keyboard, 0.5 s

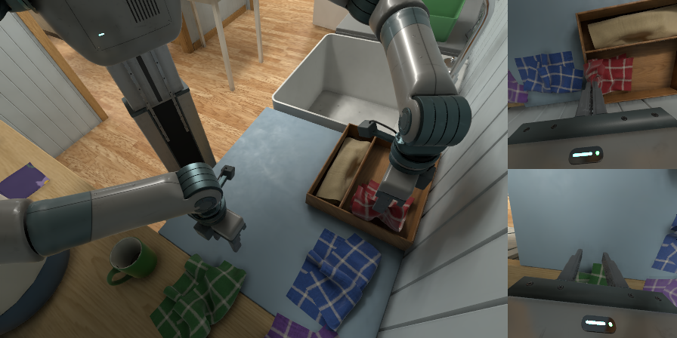R -136 623 233, 0 100 0, 83 0 -55, 49. L 231 541 271, 0 100 0, 56 0 83, 3. Base. Camera 669, -9 81 59, 99 11 0

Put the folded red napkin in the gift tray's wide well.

L> d11 f26 w13 z2
